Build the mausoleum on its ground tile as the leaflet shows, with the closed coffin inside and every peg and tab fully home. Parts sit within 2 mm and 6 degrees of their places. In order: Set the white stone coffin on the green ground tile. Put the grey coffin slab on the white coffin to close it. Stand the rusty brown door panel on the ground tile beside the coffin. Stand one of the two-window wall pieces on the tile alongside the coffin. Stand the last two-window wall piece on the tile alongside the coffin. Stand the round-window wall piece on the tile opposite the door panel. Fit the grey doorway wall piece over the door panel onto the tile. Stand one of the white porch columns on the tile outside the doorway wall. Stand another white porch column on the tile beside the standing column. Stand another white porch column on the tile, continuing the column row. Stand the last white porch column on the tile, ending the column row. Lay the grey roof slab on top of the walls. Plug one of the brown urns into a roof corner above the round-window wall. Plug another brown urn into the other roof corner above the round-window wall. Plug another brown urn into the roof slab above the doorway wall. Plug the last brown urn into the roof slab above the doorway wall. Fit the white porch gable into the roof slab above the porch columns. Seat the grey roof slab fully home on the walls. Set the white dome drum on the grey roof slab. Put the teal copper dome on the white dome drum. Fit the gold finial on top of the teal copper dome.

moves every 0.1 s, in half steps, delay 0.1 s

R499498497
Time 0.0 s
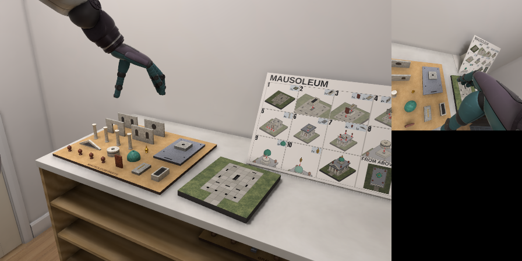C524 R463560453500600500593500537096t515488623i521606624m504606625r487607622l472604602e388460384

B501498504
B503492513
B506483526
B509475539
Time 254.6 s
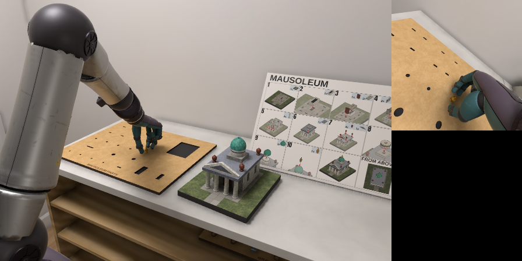C524 R460615478500600500550500586026t515526625i524567626m506568625r490540566l479539560e449515377

R499500498t499500500i500499500m500499500
Rt500501500
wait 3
Rt500505500i500494500m500494500
hold
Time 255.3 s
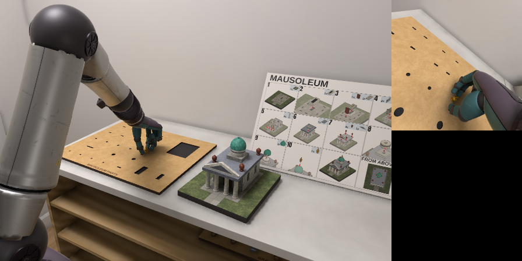C524 R460616478500600500550500586021t515529624i524565626m506565626r490540566l479539560e449516378

Rt500505500i500494500m500494500
Rt500504500i500494500m500494500
Rt500504500i500494500m500494500
Rt500504500i500493500m500494500
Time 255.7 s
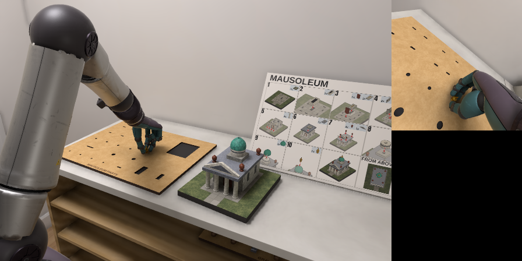C524 R460616478500600500550500586009t515534624i524558626m506558626r490540566l479539560e449516378

Rt500501499i499498499m500498499
Rt500506498i498497498m500497498r500500499l500500499
Rt501511497i498496498m500496497r500500497l500500497
Rt501512496i499495498m500495497
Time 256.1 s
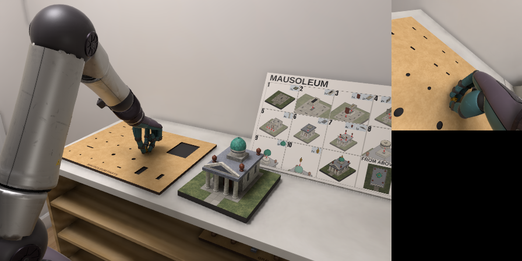C524 R460616478500600500550500586005t515535624i524555626m506555626r490540566l479539559e449516378

R501494497r500500497l501500497
R501486497i499493497r500500497
R508476492r500500497l501501498
R518466486i498494498r500500497l500500498
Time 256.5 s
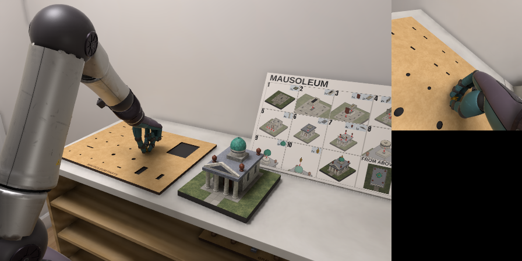C524 R460615478500600500550500586003t516537624i524555625m506555625r490540562l479539555e449515377

R543466473
R569476456500502500500r500501497l500500498
R595486441e525492451
R610494431500504500500e530494447
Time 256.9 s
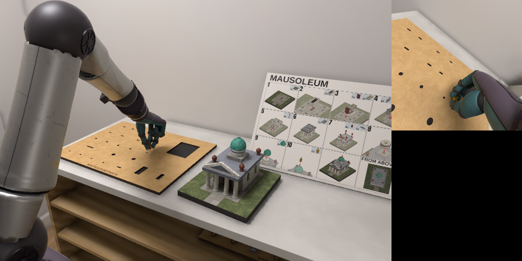C524 R467610474500600500551500586003t516537624i524555626m506554625r490541558l479540553e450513371

R617492428r499501498l500501499e533496443
R621482426502504499500e532496441
R617468428e530496436
R614450429r500502499l500501499e524496434
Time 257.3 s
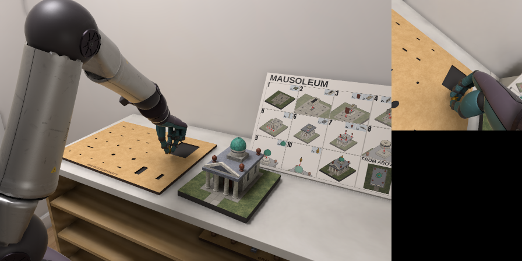C524 R486609463500600500552500585003t516537624i524555626m506554625r490542556l478541552e456513362

R607432434502502499500e517498432
R599418437e512498434
R594410439500502500500e510500440
R593406442500502500500e508500447
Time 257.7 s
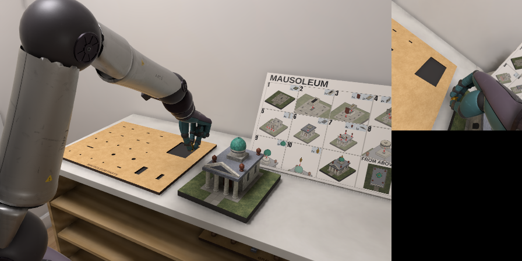C524 R503598453501600501553499585003t516537624i524555626m506554625r490543556l478542551e458512352

R591404443e509502453
R591404443500504500500e512504460
R589410444
R584420446
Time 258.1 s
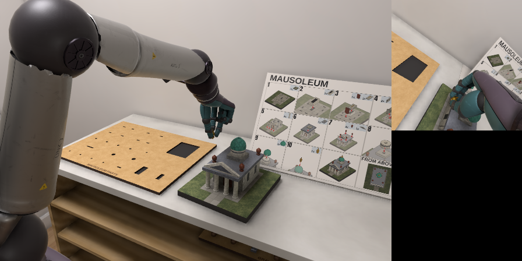C524 R515585446501600501554499584003t516537624i524555626m506554625r490543556l478542551e459513346

R573444452501502497500
R557476461
R539506473
R522528484
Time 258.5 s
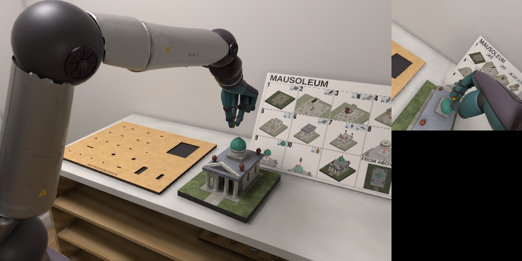C524 R528576438501600501555498583003t516537624i524555626m506554625r490543556l478542551e462514342

R510530492
R501522497
R499510498
hold
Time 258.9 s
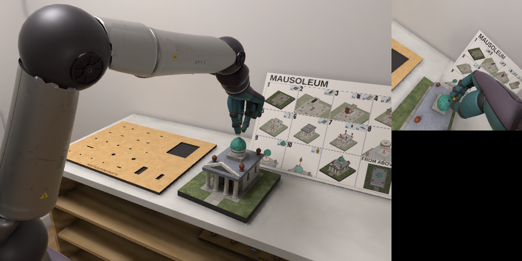C524 R531580437502600502555498583003t516537624i524555626m506554625r490543556l478542551e464515342

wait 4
R497500499
hold
hold
R497498499
Rt500509497
